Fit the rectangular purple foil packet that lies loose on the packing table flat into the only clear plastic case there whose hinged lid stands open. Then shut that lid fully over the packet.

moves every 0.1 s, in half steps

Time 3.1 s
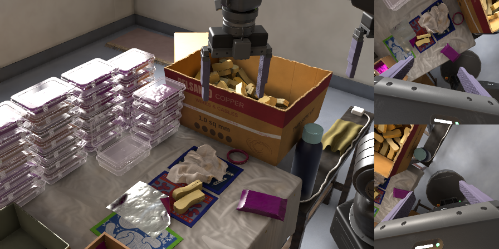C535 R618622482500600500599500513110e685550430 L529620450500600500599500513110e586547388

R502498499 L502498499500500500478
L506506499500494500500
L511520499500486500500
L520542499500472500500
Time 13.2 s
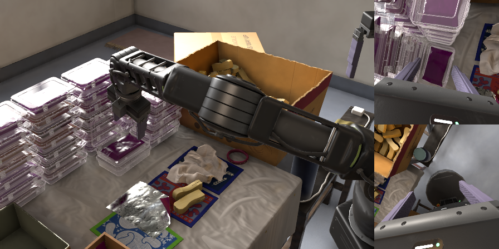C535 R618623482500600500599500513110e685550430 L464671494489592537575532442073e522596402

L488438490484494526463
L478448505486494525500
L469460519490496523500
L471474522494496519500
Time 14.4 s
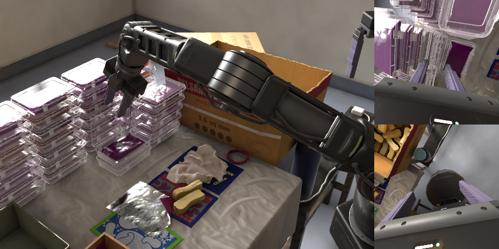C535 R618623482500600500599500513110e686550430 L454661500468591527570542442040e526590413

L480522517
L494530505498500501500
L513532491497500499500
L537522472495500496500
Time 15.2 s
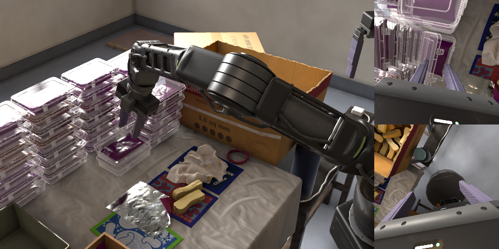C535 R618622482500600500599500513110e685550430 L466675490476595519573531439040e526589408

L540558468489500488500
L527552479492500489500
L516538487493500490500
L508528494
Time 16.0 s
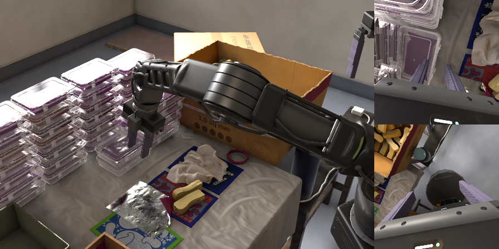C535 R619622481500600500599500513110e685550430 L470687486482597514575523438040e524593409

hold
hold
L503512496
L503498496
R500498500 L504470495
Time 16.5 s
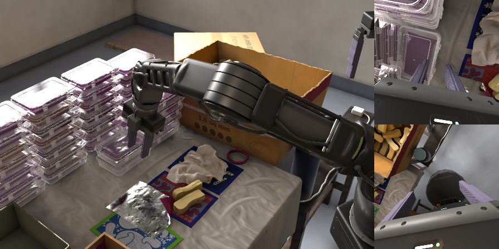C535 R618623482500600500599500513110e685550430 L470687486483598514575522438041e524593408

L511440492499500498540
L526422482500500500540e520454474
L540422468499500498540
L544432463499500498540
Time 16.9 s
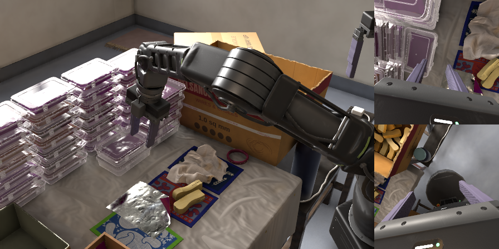C535 R618622482500600500599500513110e685550430 L475672482484598513575521437053e529583403

L542446464500500500540
L533462473500500500540
L521476484499500498539
L510488493
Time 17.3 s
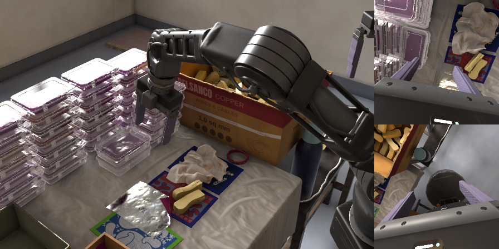C535 R618622482500600500599500513110e685550430 L482664477483598513575521438089e536573398

hold
hold
hold
hold
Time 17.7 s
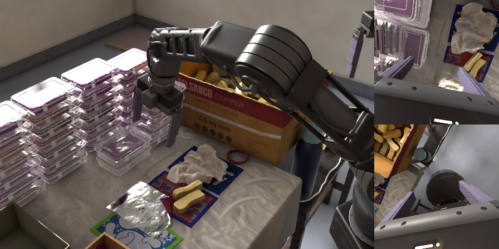C535 R618622482500600500599500513110e685550430 L482664476484598513575521437110e536573398

hold
hold
hold
hold
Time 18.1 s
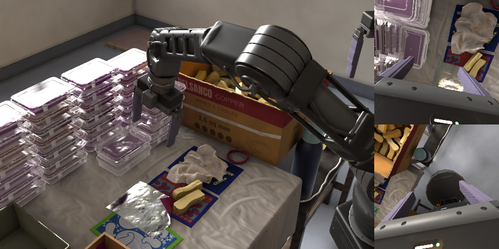C535 R618622482500600500599500513110e685550430 L482664476484598513575521437110e536573398

hold
hold
hold
hold
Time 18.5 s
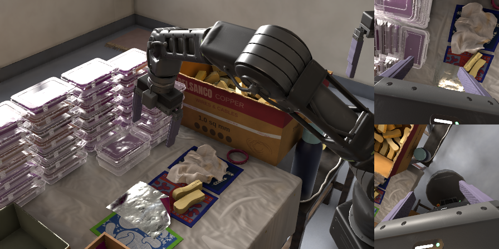C535 R618622482500600500599500513110e685550430 L482664476484598513575521437110e536573398

done
